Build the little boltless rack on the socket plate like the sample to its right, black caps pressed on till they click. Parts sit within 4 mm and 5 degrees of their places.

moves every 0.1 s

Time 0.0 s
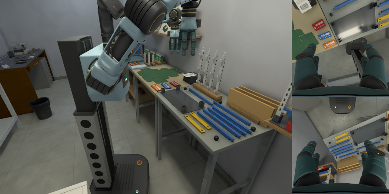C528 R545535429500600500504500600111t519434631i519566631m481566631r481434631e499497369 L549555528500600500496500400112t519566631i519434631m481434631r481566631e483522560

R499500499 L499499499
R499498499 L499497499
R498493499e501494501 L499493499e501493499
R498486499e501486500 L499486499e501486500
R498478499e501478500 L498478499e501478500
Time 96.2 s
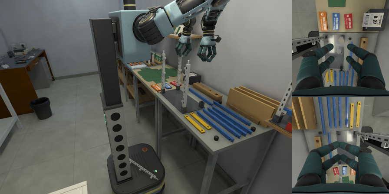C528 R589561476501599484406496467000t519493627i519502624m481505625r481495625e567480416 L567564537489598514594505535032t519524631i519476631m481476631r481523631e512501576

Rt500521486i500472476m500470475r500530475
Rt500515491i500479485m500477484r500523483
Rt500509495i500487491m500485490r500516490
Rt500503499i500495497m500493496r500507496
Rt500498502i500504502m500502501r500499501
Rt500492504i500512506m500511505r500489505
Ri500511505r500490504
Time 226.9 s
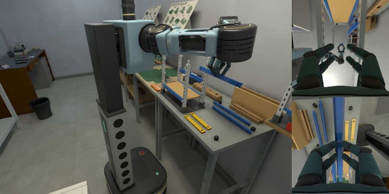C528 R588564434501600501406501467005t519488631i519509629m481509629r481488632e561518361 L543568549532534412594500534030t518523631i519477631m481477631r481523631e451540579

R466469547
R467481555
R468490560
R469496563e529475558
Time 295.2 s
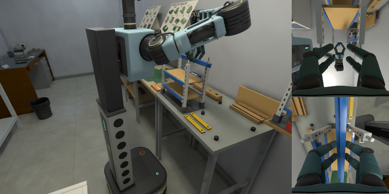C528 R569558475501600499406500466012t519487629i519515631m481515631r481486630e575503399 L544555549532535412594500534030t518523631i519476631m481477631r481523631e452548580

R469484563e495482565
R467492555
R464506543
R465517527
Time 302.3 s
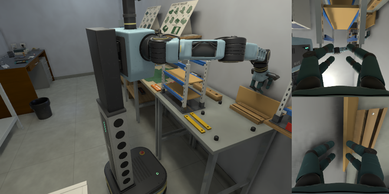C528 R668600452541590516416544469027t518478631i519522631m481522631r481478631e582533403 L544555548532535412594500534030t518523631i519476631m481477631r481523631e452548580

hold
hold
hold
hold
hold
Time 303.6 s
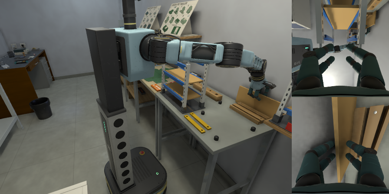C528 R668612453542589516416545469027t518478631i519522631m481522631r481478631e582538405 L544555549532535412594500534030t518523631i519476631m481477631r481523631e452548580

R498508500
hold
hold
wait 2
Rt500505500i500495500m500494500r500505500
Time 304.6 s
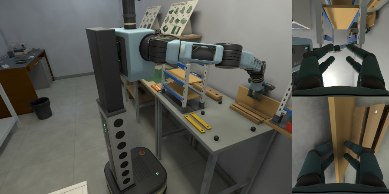C528 R668614453542589516416545469016t518485631i519517631m481516631r481484631e582539406 L544555549532535412594500534030t518523631i519476631m481477631r481523631e452549580

Rt500506500i500495500r500505500
Rt500501500i500495500r500505500
Ri500497500m500499500r500501500
Rt500515493i500479490m500478489r500520490
Rt500528484i500463474m500461473r500537474
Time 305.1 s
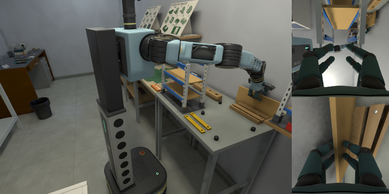C528 R668614453542589516416545469008t518488631i519512632m481512632r481488631e582539406 L544555549532535412594500534030t518523631i519476631m481477631r481523631e452549580

Rt500535474i500454457m500453456r500546458
R499499499500500499500t500534475i500455458m500454457r500545459
R500493500i500456460m500455459e501494503
R500484500e501489499
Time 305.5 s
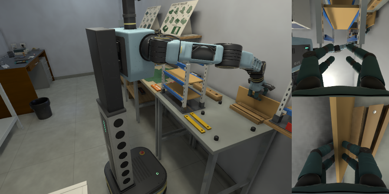C528 R667614452542590516416544469004t518490630i519510630m481510630r481490630e582539406 L544555548532535412594500534030t518523631i519476631m481477631r481523631e452548580

R499473500
R497464499
R490456500500500500500
R478449499499500502500t500531478i500456459r500543461
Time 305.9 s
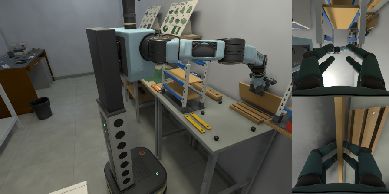C528 R666604452542589515416545469003t518492629i519511631m481511631r481492629e582533402 L544555549532535412594500534030t518523631i519476631m481477631r481523631e452548580

R466444499499500504500i500455458m500454457r500541463
R458441498498500505500t500529480i500454456m500453456
R455440498498500506500
R454441499498500507500
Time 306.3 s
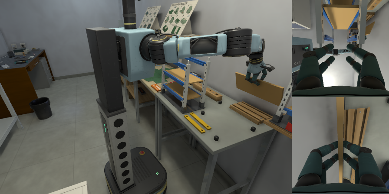C528 R655586452538592514414540468002t518492628i519511631m481511631r481492629e579523391 L544555548532535412594500534030t518523631i519476631m481477631r481523631e452548580

R454441499498500507500
R454442499497500507500
R454441499497500507500
R454441499497500507500e491478493
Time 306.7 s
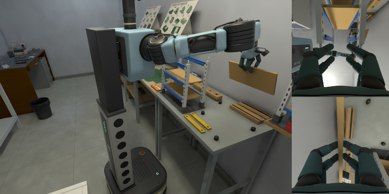C528 R640567452531594511411533468002t518492628i519511631m481511631r481492629e576517385 L544555548532535412594500534030t518523631i519476631m481477631r481523631e452548580

R454441499497499508500t501529481r500540464e491478495
R454441498497499508500e492478498
R454441498497500507500e493479501
R454441499497500507500e493479503
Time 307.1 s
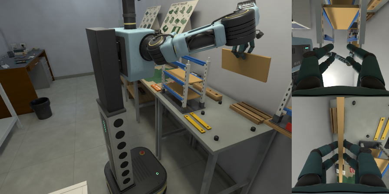C528 R625548452523597509409525467002t519492628i519511631m481511631r481492629e573510383 L544555548532535412594500534030t518523631i519476631m481477631r481523631e452548580

R453443500498500507500e493479505
R451444503498500507500e493478507
R449451509498500507500t500528482i500454455m500453455r500540465e494477512
R447459517497500506500
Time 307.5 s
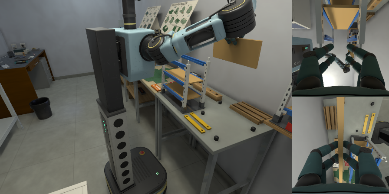C528 R609530453516598507407518467002t519492628i519511631m481511631r481492629e570503384 L544555548532535412594500534030t518523631i519476631m481477631r481523631e452549580

R446472527498499505500
R447485535498499504500
R450498541
R453509545
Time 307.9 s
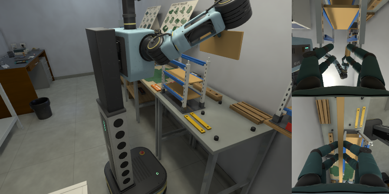C528 R592524463512599504407513466002t519492628i519511631m481511631r481492629e570497391 L544555549532535412594500534030t518523631i519476631m481477631r481523631e452549580

R456515547
R458518547e501488536
R459519547e499489538
R459520547e498490541
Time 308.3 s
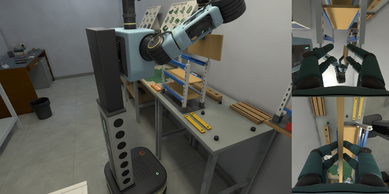C528 R579529479512599504407512465002t519492628i519511631m481511631r481492629e570493403 L544555549532535412594500534030t518523631i519476631m481477631r481523631e452548580

R460520547t500528483i500454454m500453454e497492543
R461519546
R464518541
R470514533
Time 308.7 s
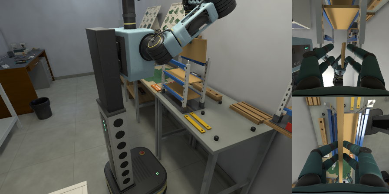C528 R566536495512599503407512465002t518492629i519511631m481511631r481492629e569490417 L544555549532535412594500534030t518523631i519476631m481477631r481523631e452548580

R479509522
R488505511
hold
hold
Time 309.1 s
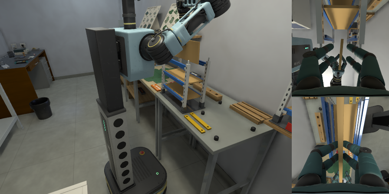C528 R561539501511599504407512465002t518492629i519511631m481511631r481492629e568490423 L543555549532535412594500534030t518523631i519476631m481477631r481523631e452548580

hold
Rt500527483i500454452m500453453r500540466
L500499498500500499500
L503499490500500497500
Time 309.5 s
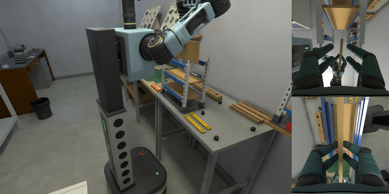C528 R561539501511599504407512465002t518492629i519511631m481511631r481492629e568490423 L544555549532534412594500534030t518523631i519476631m481477631r481523631e452548580

L507499481501500495500
L512499471501500494500
L514498465501500495500
L514499463
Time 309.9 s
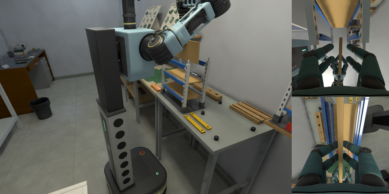C528 R561539501511599504407512465002t518492629i519511631m481511631r481492629e568490423 L548555540534533412594494534030t518523631i519476631m481477631r481523631e453550580

L513499463500500498500
L513499463
L512498463
L511498466
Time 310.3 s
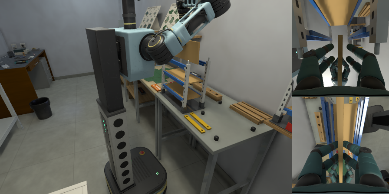C528 R561539501511599504407512465002t518492629i519511631m481511631r481492629e568490423 L552555528534533412594493534030t518523631i519476631m481477631r481523631e458552579

L509499472
Rt500527484i500454451r500540467 L505499481
L502499490
hold
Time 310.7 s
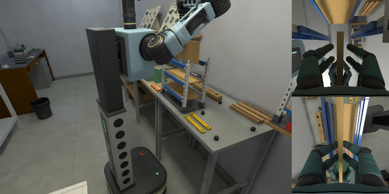C528 R561539501511599504407512465002t518492629i519511631m481511631r481492629e568490423 L554555522534533412594493534030t518523631i519476631m481477631r481523631e461553579

hold
hold
Lt500494500i500505500m500504500r500496500
hold
Lt500494499i500505500m500504500r500496500
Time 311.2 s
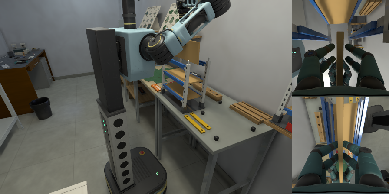C528 R561539501511599504407512465003t518492629i519511631m481511631r481492629e568490423 L554555522534533412594493534021t518518631i519480631m481480631r481520631e461553579

Lt500494499i500505500m500504500r500496500
Lt500494500i500505500m500504500r500496500
Rt500526485m500453452r500539468 Li500505500m500504500r500496500
Lt500496500i500505500m500504500r500496500
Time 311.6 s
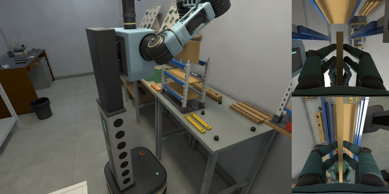C528 R561539501511599504407512465003t518492629i519511631m481511631r481492629e568490423 L554555522534533412594493534010t518512631i519485631m481484631r481516631e461553579

Lt500495500i500505500m500504500r500496500
Lt500495500i500505500m500504500r500496500
Lt501500500i500500499m500504500r500496500
Lt500501499i500500499m500502500r500496500
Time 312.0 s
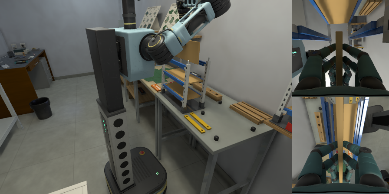C528 R561539501511599504407512465003t518492629i519511631m481511631r481492629e568490423 L554555522534533412594493534008t519511632i519487631m481487631r481512631e461553579

Lm500499500r500496500
Lt500492497i500509497m500509497r500493497
Ri500454450m500453451 Lt500479490i500529485m500528485r500474485
Lt500469480i500542468m500542468r500460468
Lt500468477i500545461m500544461r500457462
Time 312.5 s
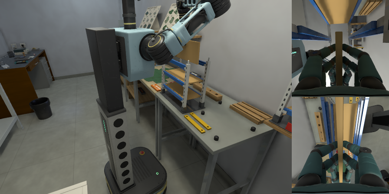C528 R561539501511599504407512465003t518492629i519511631m481511631r481492629e568490423 L554555522534533412594493534003t519508630i519489630m481490631r481509630e461553579

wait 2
Rt500514494i500470480m500470481r500523488 Lr500459463
Rt501500500i500499500m500501500r500501500
Rt500498500i500502500m500502500r500498500
Rt500496500i500504500m500504500r500496500
Rt500490500i500509499m500509499r500490500
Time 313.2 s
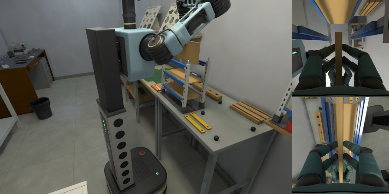C528 R561539501511599504407512465010t518488630i519514631m481515631r481488630e568490423 L554555522534533412594493534003t519508630i519489630m481490630r481509630e461553579

Rt500488501i500510500m500509500r500488501
R499500499t500492501i500507500m500507500r500491501
Ri500503500m500503500
R499495499
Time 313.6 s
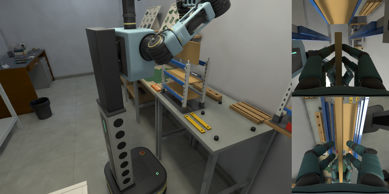C528 R561539501511599504407512465027t518478631i519522631m481522631r481479630e568490423 L554555522534533412594493534003t519508630i519489630m481490630r481509630e461553579

R499486498
R501477492
R505470482
R511470469 L499499498501499497500
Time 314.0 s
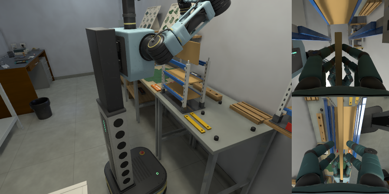C528 R562531498511599504407512465027t518478631i519522631m481522631r481479631e567489422 L554555522534533412594493534003t519508630i519489630m481490630r481509630e461553579

R516476455 L500499498502499493500
R519485446 L501498498504499487500
R520493443 L502498499506499482500
R518497449e503510455 L501497499507498477500
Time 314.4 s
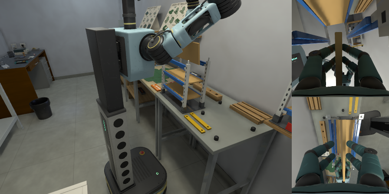C528 R568526482511599505407512465027t518478631i519522631m481522631r481479631e569490407 L555554522541532415591477534003t519508630i519489630m481490630r481509630e459553579

R513499459 L501498500508498475500
R508500473 L501498501508498474500
L501498501509498474500
R501500494 L501499501509497474500
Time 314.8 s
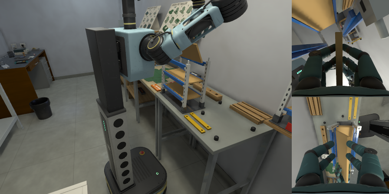C528 R571526473511599505407512465027t518478631i519522631m481522631r481479631e569492397 L556554522551528419579448532003t519508630i519489630m481490630r481509630e454555578

L501499500508498474500
L501501500508498474500e487509496
L501504500508499474500
L501506500508499473500
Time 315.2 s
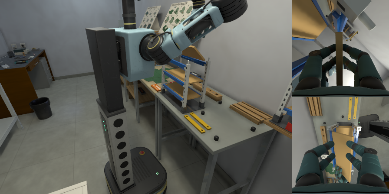C528 R571526473511599504407512465027t518478631i519522631m481522631r481479631e569493397 L557555523560519422559424527003t519508630i519489630m481490630r481509630e450558577

L501508500508499473500
L501508500508499474500
L500507500508499474500
L500505499507499477500
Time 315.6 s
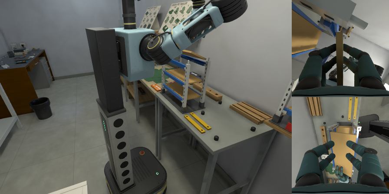C528 R572526473511599504407512465027t518478631i519522631m481522631r481479631e569492397 L557557523565507424533407519003t519508630i519489630m481490630r481509630e447564574

L500504499506500481500
L500503499504500487500
L500501499501500492500
hold
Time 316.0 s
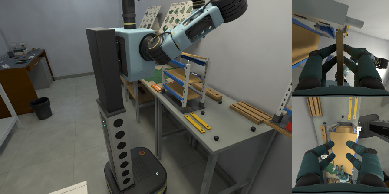C528 R572526473511599504407512465027t518478631i519522631m481522631r481479631e569492397 L558558523565501424519403514003t519508630i519489630m481490630r481509630e446569570

hold
hold
hold
L499497500507502502500
L499496500515503503500
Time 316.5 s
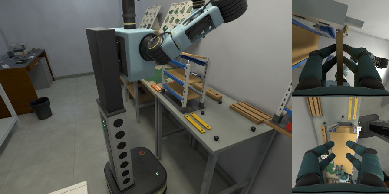C528 R571526473511599504407512465027t518478631i519522631m481522631r481479631e569492397 L558558523565502424519403513003t519508630i519489630m481490630r481509630e446569571

L500496500517503503500
L500498500513501501500
L500500499509500496500
L500502498507500492500
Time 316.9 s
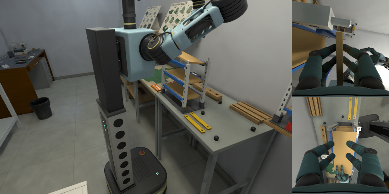C528 R572526473511599504407512465027t518478631i519522631m481522631r481479631e569492397 L558558523563516424520402496003t519508630i519489630m481490630r481509630e448564574

L499503496504500493500
L499503495501500495500
L499506496498500497500
L499511498495500497500
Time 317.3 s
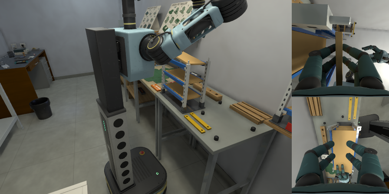C528 R571526473511599504407512465027t518478631i519522631m481522631r481479631e569492397 L558559522564514425513401493003t519508630i519489630m481490630r481509630e448566573

L499514499494500496500
L499515500493500496500
L500511501495500497500t500469479i500544460r500459464
L501506501
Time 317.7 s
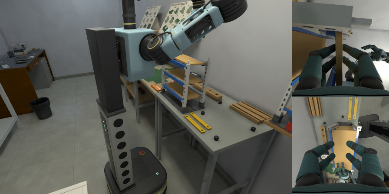C528 R571526473511599504407512465027t518478631i519522631m481522631r481479631e569492397 L558564523564506424509400500003t519508630i519489630m481490630r481509630e447571569

L502503501500501498500
L501502501501501496500
L499502500503500494500
L497503499503500492500
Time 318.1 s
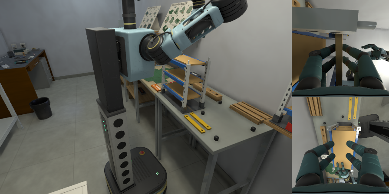C528 R572526473511599504407512465027t518478631i519522631m481522631r481479631e569492397 L558565523564503423504400499003t519508630i519489630m481490630r481509630e447573568

hold
hold
L499500499501500499500
hold
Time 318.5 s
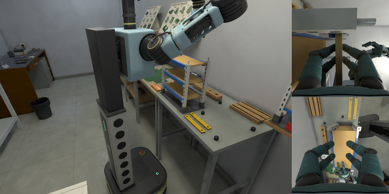C528 R572526473511599504407512465027t518478631i519522631m481522631r481479631e569492397 L558565523564501423499400497003t519508630i519489630m481490630r481509630e447575567

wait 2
Lt500483491i500527484m500526484r500476485
Lt500501500i500501500m500499500r500499500
Lt500502500i500498500m500498500r500502500
Lt500504500i500496500m500496500r500504500
Lt500511500i500490500m500490500r500510500
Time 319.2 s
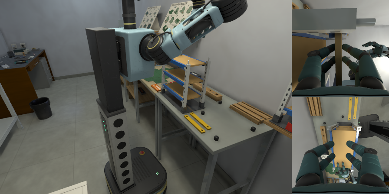C528 R571526473511599504407512465027t518478631i519522631m481522631r481479631e569492397 L558565523564502423499400497010t519511630i519485631m481486631r481512630e447575567

Lt500514500i500488500m500488500r500514500
Lt500510500i500492500m500492500r500510500
Li500497500r500505500
Lt500501501
hold
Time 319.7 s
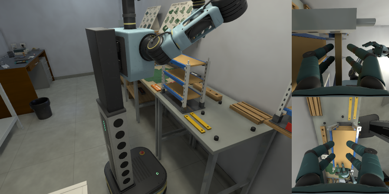C528 R571526473511599504407512465027t518478631i519522631m481522631r481479631e569492397 L558565523564502423499400497031t519523631i519476631m481477631r481523630e447575567

L497500503
L492500511500500499500
L486500521
L480499528
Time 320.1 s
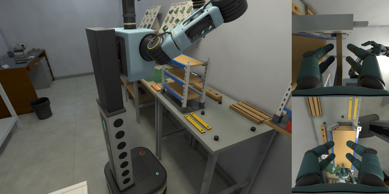C528 R572526473511599504407512465027t518478631i519522631m481522631r481479631e569493397 L555566528564501423498400497031t519523631i519477631m481477631r481523630e445574567

L477499533
L476499536
L477499534e483487505
L480499529
